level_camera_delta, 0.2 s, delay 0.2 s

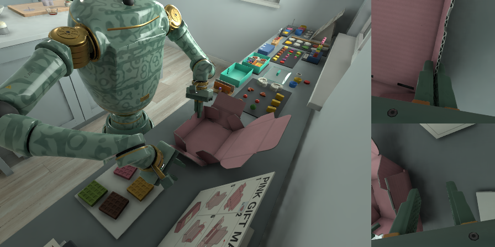R 17 529 356, 56 78 28, -48 58 -66, 36. L 102 562 679, 5 94 -34, -79 24 57, 3. Base. Camera 1389, 5 67 74, 100 -8 0

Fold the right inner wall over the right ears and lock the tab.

R500500500500500500500 L499504500501500501497 B500500500
